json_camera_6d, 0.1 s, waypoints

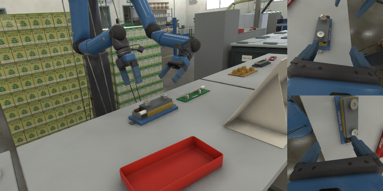R -50 -64 891, 29 94 15, 56 -4 -82, 94. L 119 -90 957, -62 76 -20, -56 -24 79, 94. Base. Camera 390, -8 -93 -35
{"right": {"position": [-0.050, -0.064, 0.891], "rotation": [0.773, -0.326, 0.544, 0.564, -0.037, -0.825], "gripper": 0.094}, "left": {"position": [0.119, -0.090, 0.957], "rotation": [-0.555, -0.601, -0.574, -0.557, -0.243, 0.794], "gripper": 0.094}, "base": [0.000, 0.000, 0.000]}

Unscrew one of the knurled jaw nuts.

{"right": {"position": [-0.046, -0.061, 0.889], "rotation": [0.773, -0.325, 0.545, 0.566, -0.033, -0.823], "gripper": 0.094}, "left": {"position": [0.123, -0.087, 0.954], "rotation": [-0.553, -0.601, -0.577, -0.558, -0.248, 0.792], "gripper": 0.094}, "base": [0.011, -0.002, 0.013]}
